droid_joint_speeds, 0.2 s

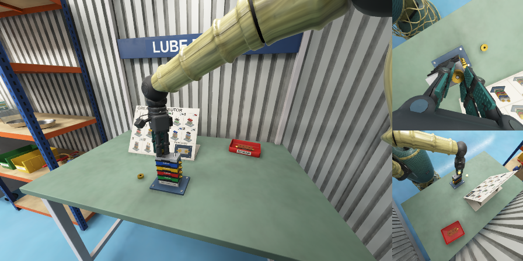R joints 155 4 47 100 -22 -67 111, 600 123 170, -1 1 -100, 86 52 0, 23. Torso joints 409. Base. Camera 143 -3 435, 93 -2 -38, -3 -100 0

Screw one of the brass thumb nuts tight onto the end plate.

[0.34, -0.35, -0.46, 0.00, 0.62, 0.16, 1.59, 0.88, -0.003, 0.000, 0.000, 0.00]
